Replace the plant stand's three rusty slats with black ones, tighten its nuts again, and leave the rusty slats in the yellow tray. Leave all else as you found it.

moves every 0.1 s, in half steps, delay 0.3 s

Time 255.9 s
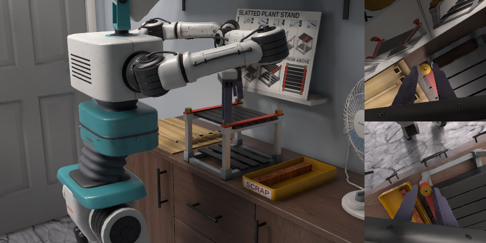C516 R534606633500600500495500600034e555536561 L552605713513599509523506403034e470541724

R496476421500500500540 L402488479495500509500e440484537
R496486427500500500540 L400492478493500508500
R496490440499500502540 L402492477493500508540
R498494461497500501540 L402492479495500509540
R499496477498500499540 L404492480494500511540
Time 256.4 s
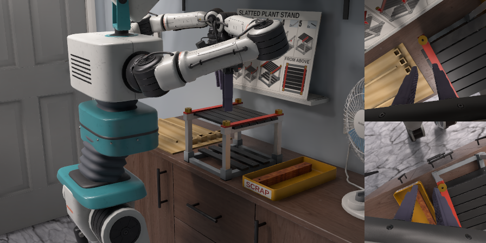C516 R533593618500600501495499600038e551532545 L533594708509599507523504403034e457535732

R499498489498500499540 L414494481495498509540
R501500498498500499528 L430496484496498507540
L451496489496500505540
R500500500 L470498495496500505540
L486500498499500504540
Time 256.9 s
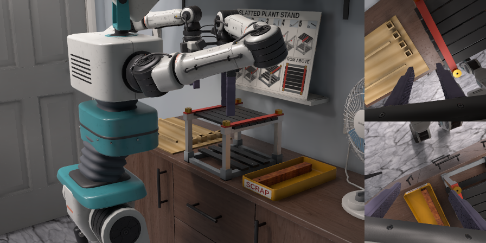C516 R533591608500600500495500600118e549534535 L507592702503600502523502403061e441535739

L496500499499500502535
hold
hold
hold
hold
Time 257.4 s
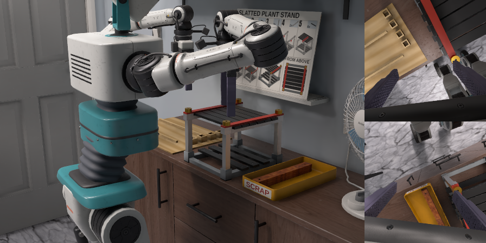C516 R533591608500600500495500600128e549533536 L499591701500600500523500403128e437535741

hold
hold
hold
hold
hold
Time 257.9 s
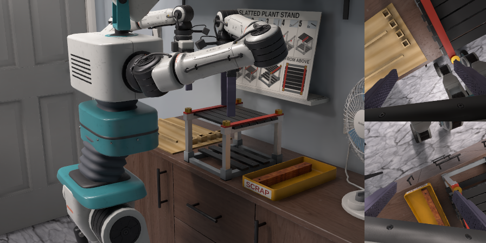C516 R533591608500600500495500600128e549533536 L500591701500600500523500403128e437535741

hold
hold
hold
hold
hold
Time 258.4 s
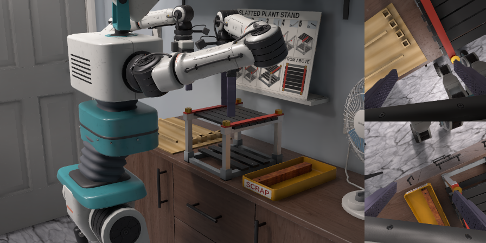C516 R533591608500600500495500600128e549533536 L500591701500600500523500403128e437535741

done
